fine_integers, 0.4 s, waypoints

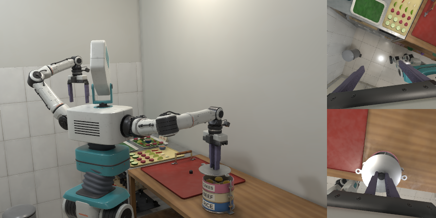R 164 -589 1031, 0 1 -100, -50 -87 -1, 24. L 298 395 1285, 0 0 -100, 0 -100 0, 128. Base. Camera -1226 -1109 1568, 86 49 -17, 49 -87 -3
16396,-58875,103082,-30212,8115,39,2447,29845,39532,128531,31406,13,18,12800,0,0,0

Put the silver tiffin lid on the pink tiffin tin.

16048,-59190,102144,-30232,8225,50,0,29864,39532,128529,31410,12,18,12800,-1,2,4
